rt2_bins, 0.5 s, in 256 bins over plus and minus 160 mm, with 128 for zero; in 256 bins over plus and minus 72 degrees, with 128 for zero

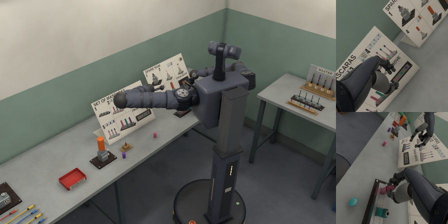R 483 -17 97, 1 1 -100, -10 99 1, 8, tips 15 35 124, 24 59 125, 5 58 124, -10 43 56, -22 41 51. L 468 280 170, 0 -1 -100, -100 0 0, 31, tips 15 -24 125, 24 -70 125, 7 -70 125, -10 -41 66, -22 -39 60. Base. Camera -1286 996 1494, 72 -36 -59, -45 -89 0

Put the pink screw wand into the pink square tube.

0 127 129 128 128 128 70 255 128 128 128 128 127 128 129 129 129 128 128 128 128 128 128 128 128 128 128 128 128 173 128 128 128 128 128 128 128 128 128 128 128 128 128 128 128 128 128 128
